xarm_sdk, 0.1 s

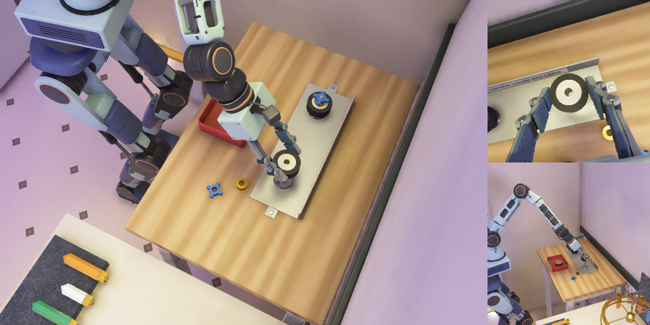R 566 -308 101, 56 -13 -82, -21 -98 1, 56. Camera 585 -753 985, -10 43 -90, 97 24 0
arm.set_servo_cartesian([566.0, -307.6, 100.6, 179.6, -35.2, -12.2])
arm.set_gripper_position(343)

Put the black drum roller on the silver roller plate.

arm.set_servo_cartesian([567.0, -307.9, 96.6, 179.6, -35.2, -12.2])
arm.set_gripper_position(287)
